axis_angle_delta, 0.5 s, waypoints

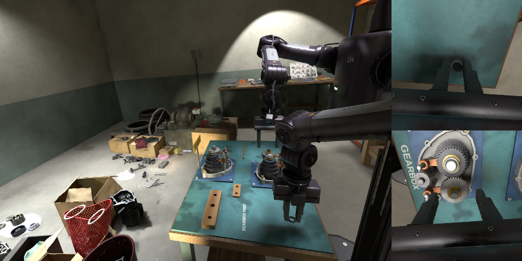R 368 -11 135, 1 0 -100, 100 1 1, 60. L 321 287 45, 0 0 -100, -100 0 0, 21. Base. Camera 439 776 508, 27 -90 -35, -96 -25 -10

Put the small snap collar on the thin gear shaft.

right position: 1.1 -11.6 0.8; rotation: -0.30 0.94 0.17 0.1
left position: 1.6 -11.2 5.6; rotation: 0.05 0.91 -0.40 0.2; gripper: 1.2
base: 0.0 0.0 0.0
